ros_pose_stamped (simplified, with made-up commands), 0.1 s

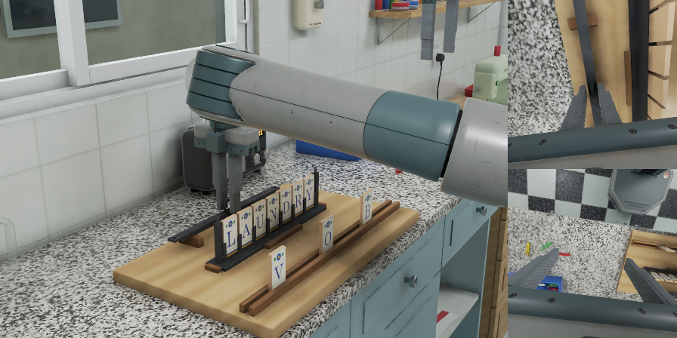R 451 -401 338, 0 0 -100, 0 100 0, 128. L 699 60 66, 0 0 -100, -100 0 0, 22. Base. Camera -55 1019 531, 56 -77 -30, -82 -58 -2
right_pose: {position: {x: 0.4505, y: -0.4011, z: 0.3384}, orientation: {x: 0.000, y: -1.000, z: -0.001, w: 0.001}}
right_gripper: {position: 0.1280}
left_pose: {position: {x: 0.6991, y: 0.0597, z: 0.0659}, orientation: {x: 0.705, y: -0.709, z: 0.000, w: 0.001}}
left_gripper: {position: 0.0218}
base: {forward: 0.0000, left: 0.0000, turn_left: 0.000}

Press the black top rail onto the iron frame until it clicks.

right_pose: {position: {x: 0.4505, y: -0.4012, z: 0.3383}, orientation: {x: 0.000, y: -1.000, z: -0.001, w: 0.001}}
left_pose: {position: {x: 0.6988, y: 0.0601, z: 0.0654}, orientation: {x: 0.705, y: -0.709, z: 0.000, w: 0.001}}
left_gripper: {position: 0.0000}
base: {forward: 0.0000, left: 0.0000, turn_left: -0.001}
